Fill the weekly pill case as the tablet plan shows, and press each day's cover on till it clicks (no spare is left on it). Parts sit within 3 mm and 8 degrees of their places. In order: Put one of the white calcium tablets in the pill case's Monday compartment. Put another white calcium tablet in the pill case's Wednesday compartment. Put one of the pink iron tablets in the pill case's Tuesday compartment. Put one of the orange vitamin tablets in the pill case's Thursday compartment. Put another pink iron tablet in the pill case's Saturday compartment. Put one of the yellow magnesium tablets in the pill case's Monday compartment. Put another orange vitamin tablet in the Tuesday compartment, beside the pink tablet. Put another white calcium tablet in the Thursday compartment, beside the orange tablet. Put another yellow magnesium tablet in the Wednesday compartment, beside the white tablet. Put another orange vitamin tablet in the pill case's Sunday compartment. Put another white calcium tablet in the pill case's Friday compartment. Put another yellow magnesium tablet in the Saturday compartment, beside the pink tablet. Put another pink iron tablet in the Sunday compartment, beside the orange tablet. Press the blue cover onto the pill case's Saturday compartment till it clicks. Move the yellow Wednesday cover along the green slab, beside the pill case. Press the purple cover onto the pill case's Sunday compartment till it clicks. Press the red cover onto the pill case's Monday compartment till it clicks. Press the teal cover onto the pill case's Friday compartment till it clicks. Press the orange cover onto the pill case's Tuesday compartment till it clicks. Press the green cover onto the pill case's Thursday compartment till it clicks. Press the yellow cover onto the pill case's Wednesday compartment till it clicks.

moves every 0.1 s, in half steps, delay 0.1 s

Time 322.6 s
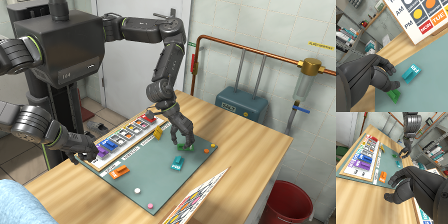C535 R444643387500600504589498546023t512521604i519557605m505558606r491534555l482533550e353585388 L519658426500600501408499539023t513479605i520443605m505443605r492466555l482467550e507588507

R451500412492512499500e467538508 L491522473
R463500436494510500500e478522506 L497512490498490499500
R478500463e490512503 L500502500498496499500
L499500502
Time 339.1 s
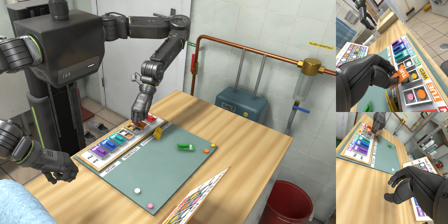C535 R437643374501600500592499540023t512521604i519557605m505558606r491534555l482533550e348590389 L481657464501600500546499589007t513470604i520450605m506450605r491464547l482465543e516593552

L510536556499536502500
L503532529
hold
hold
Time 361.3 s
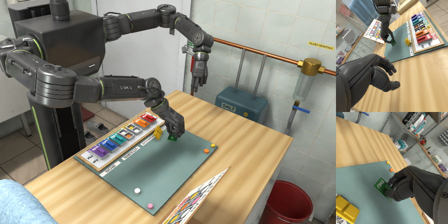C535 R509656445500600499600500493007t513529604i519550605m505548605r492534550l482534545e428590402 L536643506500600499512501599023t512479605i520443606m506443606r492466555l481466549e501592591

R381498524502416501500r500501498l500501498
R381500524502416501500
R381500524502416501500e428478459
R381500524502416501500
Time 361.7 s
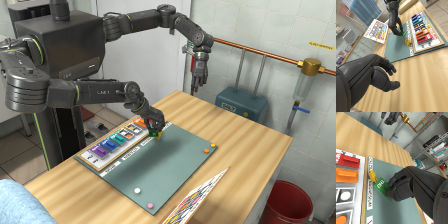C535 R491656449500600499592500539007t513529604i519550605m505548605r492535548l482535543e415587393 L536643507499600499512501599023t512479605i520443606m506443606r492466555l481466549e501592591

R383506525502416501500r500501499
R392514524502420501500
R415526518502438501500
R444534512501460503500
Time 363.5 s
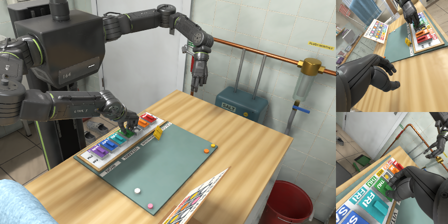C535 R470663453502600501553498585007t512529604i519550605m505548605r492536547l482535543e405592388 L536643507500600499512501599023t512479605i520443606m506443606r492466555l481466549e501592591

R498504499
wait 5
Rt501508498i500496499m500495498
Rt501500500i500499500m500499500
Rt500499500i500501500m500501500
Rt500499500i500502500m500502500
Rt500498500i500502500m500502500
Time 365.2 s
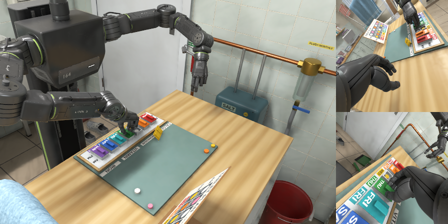C535 R470663453502600501553498585012t512526604i519552605m505551605r492536547l482535543e405593388 L536643507500600499512501599023t512479605i520443606m506443606r492466555l481466549e501592591

R496518499t499497501
R496522499e507506503
R496526499
R497528497
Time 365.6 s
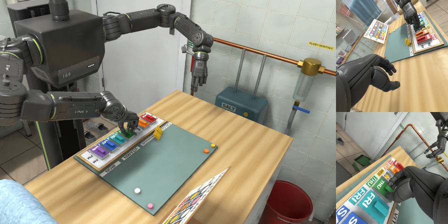C535 R470663454502600501553498585012t512526604i519551605m505551605r492536547l482535543e406592388 L536643507500600499512501599023t512479605i520443606m506443606r492466555l481466549e501592591

R497526497
R497520497t500497501
R497508497m499501500
R497502497i500501500
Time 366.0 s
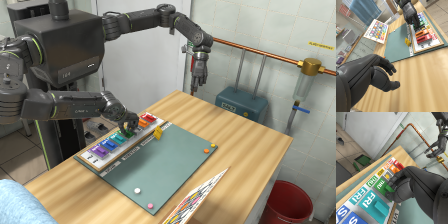C535 R470663454502600501553498585013t512526604i519551605m504552605r492536547l482535543e406592388 L536643507500600499512501599023t512479605i520443606m506443606r492466555l481466549e501592591

hold
R494502498
Rm501500500
hold
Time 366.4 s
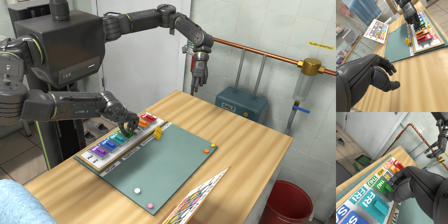C535 R470663453502600501553498585013t513527604i519552605m504552605r492536547l482535543e406592388 L536643507500600499512501599023t512479605i520443606m506443606r492466555l481466549e501592591

Rt499496502
Rt499492501i500503500m500504500r500500501l500500501
Rt500490501i500504500m500505500r500498503l500499503
R498498499500498500500t500489501r500498505l500499502
R498476499r500500504l501498504
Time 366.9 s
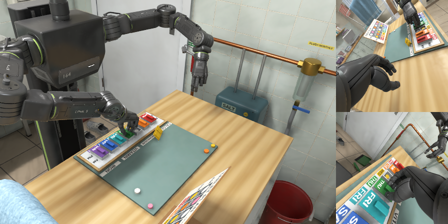C535 R470663453502600501553498585021t512522605i519555605m505556605r492535549l481534545e406592388 L536643507500600499512501599023t512479605i520443606m506443606r492466555l481466549e501592591

R498444499t500501500i501502501m501501500r500500502l500500503
R497406497t501504499r500500502
R492386488500502500500l500500501e464450492
R478400457500510500500r500500502l500500501e437456486
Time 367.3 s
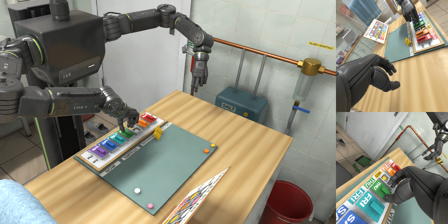C535 R470654453502600501552498585025t512520605i520557606m505557605r492534553l481534548e402587388 L536643506500600499512501599023t512479605i520443606m506443606r492466555l481466549e501592591

R463430419502518501500t500501500r500500502e407472480
R450462388502524501500e382496477
R445482373502528501500r500499501l501499502
R441494367499530502500
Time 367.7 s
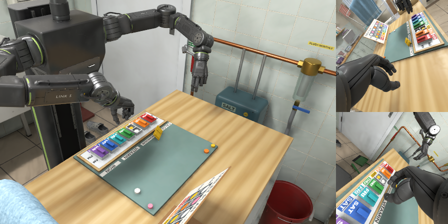C535 R465643440502600501560498580023t513521604i520557606m506557605r492534555l481534549e385584384 L536643507499600499512501599023t512479605i520443606m506443606r492466555l481466549e501592591

R441500367499530502500
R441502367499530504500
R441502367499530502500e399522510
R441502365497530501500e411518514
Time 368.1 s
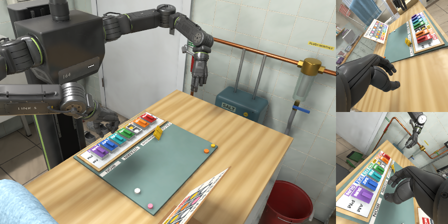C535 R456642419502600501573498569023t513521605i520557606m506557605r492533555l482533550e366589384 L536643506500600499512501599023t512479605i520443606m506443606r492466555l481466549e501592591

R441502365497530501500e422512517
R441502365499530504500e429516517
R443500366499530504500e442518516
R444500370499528504500e456514515
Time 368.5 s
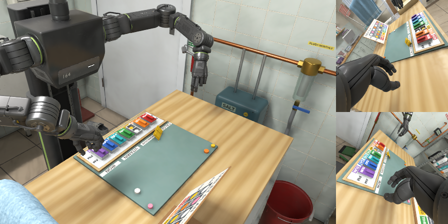C535 R446642397501600501583499555023t513521605i520557606m506557605r492533555l482533550e353591387 L536643506500600499512501599023t512479605i520443606m506443606r492466555l481466549e501592591

R446502380499526502500
R455502401499522502500
R467502425497518501500
R480500453
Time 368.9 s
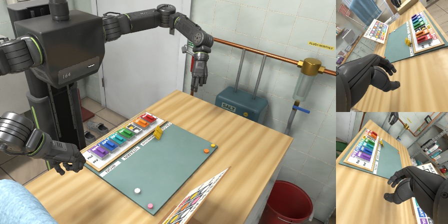C535 R439642378500600501590499543023t513521605i520557606m506557605r492533555l482533550e348593389 L536643506500600499512501599023t512479605i520443606m506443606r492466555l481466549e501592591

hold
hold
hold
hold
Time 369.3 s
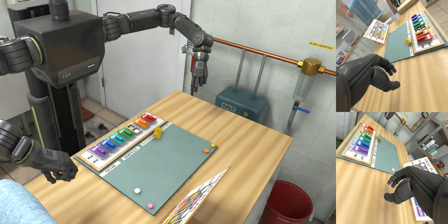C535 R437642374500600500592500540023t513521605i520557606m506557605r492533555l482533550e348593389 L536643506500600499512501599023t512479605i520443606m506443606r492466555l481466549e501592591

hold
hold
hold
hold
R500500504
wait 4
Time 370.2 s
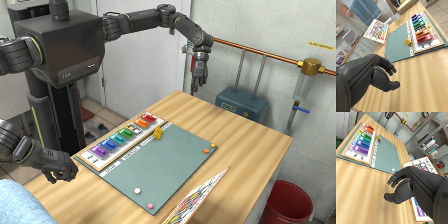C535 R437642374500600500592500540023t513521605i520557606m506557605r492533555l482533550e348593389 L536643506500600499512501599023t512479605i520443606m506443606r492466555l481466549e501592591

L482506480502480501500
L465512458502460501500
L444520435503440499500
L431524419501428498500
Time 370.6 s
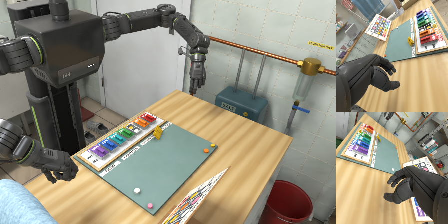C535 R437642374500600500592500540023t513521605i520557606m506557605r492533555l482533550e348593389 L532645501499600501494499600023t512479605i520443606m506443606r492466555l481466549e501591591

L424526410498422499500
L421526406496418499500
L422526405496416499500e556482395
L423526405496414499500e561486363
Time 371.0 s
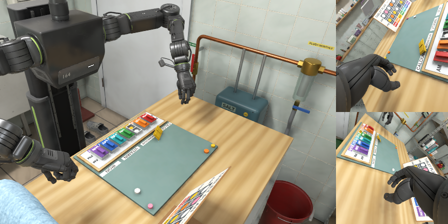C535 R437643374500600500592500540023t513521605i520557606m506557605r492533555l482533550e348593389 L519649487499600503452497588023t512479605i520443606m506443606r492466555l481466549e508589580

L424524403494414498500e558492336
L424524403494414498500e546490307
L423526405494416498500e525478289
L428528411496420499500e499454280
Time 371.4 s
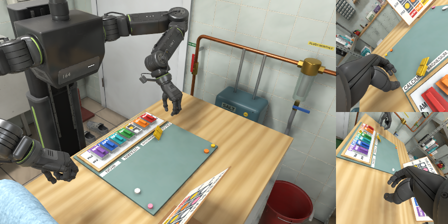C535 R437643374500600500592500540023t513521605i520557606m506557605r492533555l482533550e348593389 L507654471499600501417499556023t512479605i520443606m506443606r492466555l481466549e516587551

L440530429498432499500e475442303
L455526450499446497500e465448344
L474518473499466497500e470466402
hold
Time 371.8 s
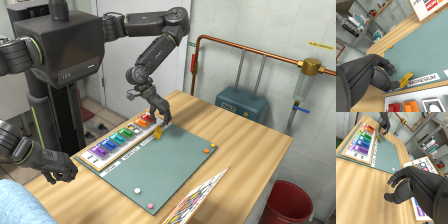C535 R437643374500600500592500540023t513521605i520557606m506557605r492533555l482533550e348593389 L499659461500600500403500526023t512479605i520443606m506443606r492466555l481466549e512579524

hold
hold
L499500502
hold
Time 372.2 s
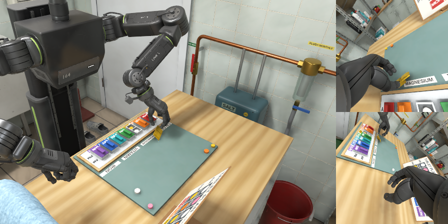C535 R437643374500600500592500540023t513521605i520557606m506557605r492533555l482533550e348593389 L499659460500600500403500523023t512479605i520443606m506443606r492466555l481466549e511578522

hold
hold
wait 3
L502500505
hold
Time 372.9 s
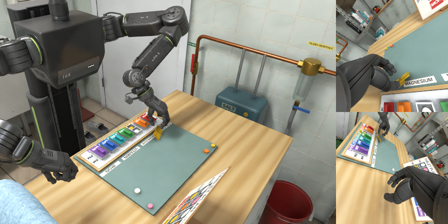C535 R437643374500600500592500540023t513521605i520557606m506557605r492533555l482533550e348593389 L499659460500600500403500523023t512479605i520443606m506443606r492466555l481466549e511578522

hold
L500498504
hold
hold
L498516506e497500490
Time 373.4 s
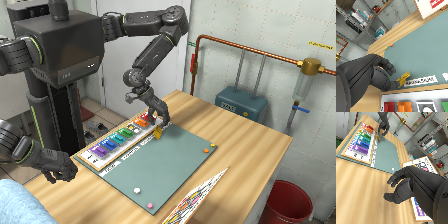C535 R437643374500600500592500540023t513521605i520557606m506557605r492533555l482533550e348593389 L499659461500600500403500523023t512479605i520443606m506443606r492466555l481466549e511578522

L498532506e492498477
L500538506500498500500e489496472
L500534504e491496475
L503524503e492494482
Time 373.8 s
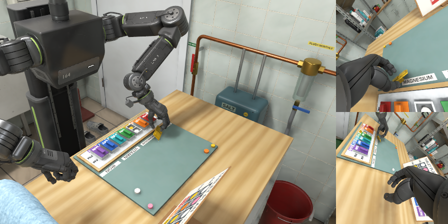C535 R437643374500600500592500540023t513521605i520557606m506557605r492533555l482533550e348593389 L499664461500600500403500523023t512479605i520443606m506443606r492466555l481466549e510578519

L504516501e494492487
L506506500e495492491
L508502501e500494500
L508496501e499494502
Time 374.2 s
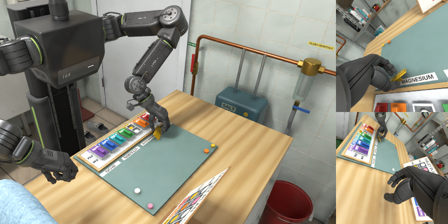C535 R437643374500600500592500540023t513521605i520557606m506557605r492533555l482533550e348593389 L500666461500600500403500523023t512479605i520443606m506443606r492466555l481466549e509577517

L508492501
L508490501
L509488499
L511488500
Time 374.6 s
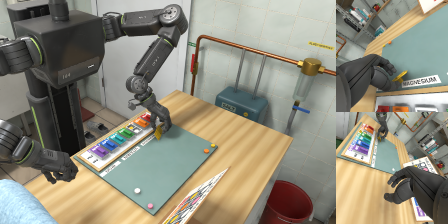C535 R437643374500600500592500540023t513521605i520557606m506557605r492533555l482533550e348593389 L501665460500600500403500522023t512479605i520443606m506443606r492466555l481466549e509576518

L511488500
L513490501
L513490499
L513492499
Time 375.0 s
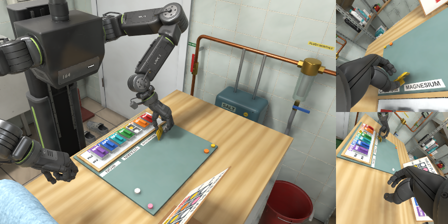C535 R437643374500600500592500540023t513521605i520557606m506557605r492533555l482533550e348593389 L503664460500600500403500522023t512479605i520443606m506443606r492466555l481466549e509575519

L513492499
L513494499
L515496500
L515496500
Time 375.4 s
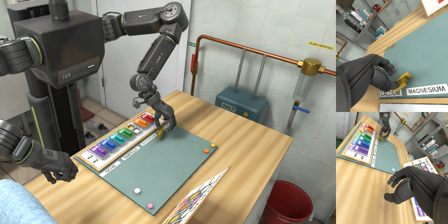C535 R437643374500600500592500540023t513521605i520557606m506557605r492533555l482533550e348593389 L506663459500600500403500523023t512479605i520443606m506443606r492466555l481466549e510574520

L515496500
L511492500
L506488500
L499488504
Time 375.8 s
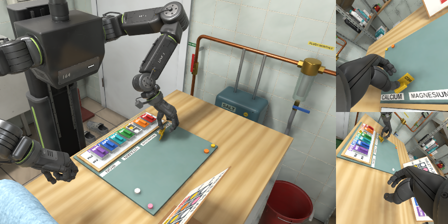C535 R437643374500600500592500540023t513521605i520557606m506557605r492533555l482533550e348593389 L508662459500600500403500523023t512479605i520443606m506443606r492466555l481466549e510574521

L493490506
L493494508
hold
hold
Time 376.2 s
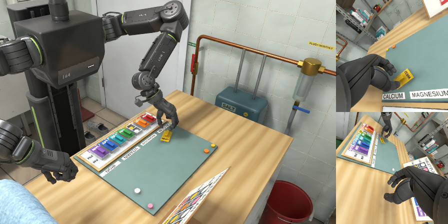C535 R437643374500600500592500540023t513521605i520557606m506557605r492533555l482533550e348593389 L507661460500600500403500522023t512479605i520443606m506443606r492466555l481466549e510573522

hold
L499498502
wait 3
L503508499
L507516498500502500500e501510492
L507528498e501516487
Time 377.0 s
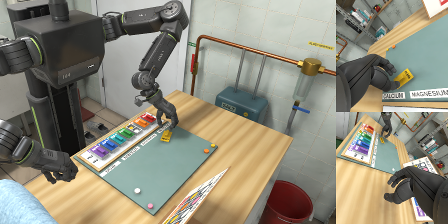C535 R437643374500600500592500540023t513521605i520557606m506557605r492533555l482533550e348593389 L507661459500600500403500523023t512479605i520443606m506443606r492466555l481466549e510574521

L504534500e503520488
L501534503e503522488
L499526502e502518490
L499516502
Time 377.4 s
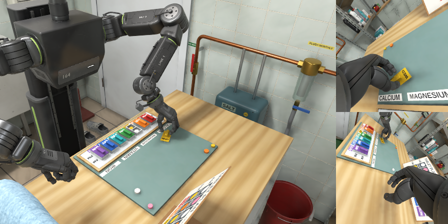C535 R437643374500600500592500540023t513521605i520557606m506557605r492533555l482533550e348593389 L508666459500600500403500523023t512479605i520443606m506443606r492466555l481466549e510577519

L499508502
hold
hold
hold
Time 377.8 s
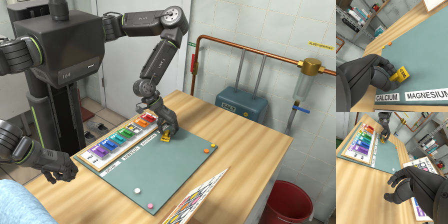C535 R437643374500600500592500540023t513521605i520557606m506557605r492533555l482533550e348593389 L508668459500600500403500523023t512479605i520443606m506443606r492466555l481466549e510578519

Lt500494500i500506500m500506500l501501501
L499500502499498502500
Lt500494500i500506500m500506500
Lt500494500i500506500m500506500
Lt500494500i500506500m500506500
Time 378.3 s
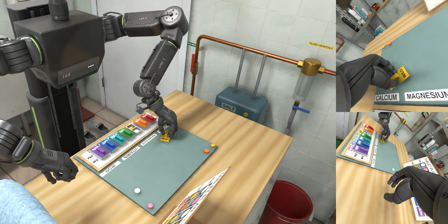C535 R437643374500600500592500540023t513521605i520557606m506557605r492533555l482533550e348593389 L508668459499600500403499523010t513473605i520450606m506450606r492466556l482467550e510578519

Lt500498499i500502499m500502499
L499500504t501491497i499504498m499503498r500500499l500500499
Lt502484494i498506497m499506496r500500497l500500498
Lt502480492i498509497m499509496l501500498
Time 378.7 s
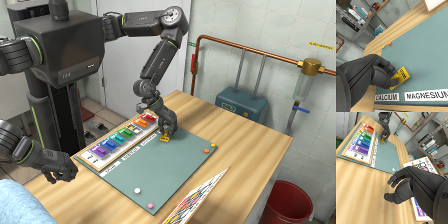C535 R437643374500600500592500540023t513521605i520557606m506557605r492533555l482533550e348593389 L508668459499600500403499523008t513472605i520451605m505451605r492466554l482467549e510578519

L501494503l501500498
L501470503r500500498l501500498
L497444503498504499500t502482493i498510496r500500498
L485434505498524499500r500500498l500500498e495452530
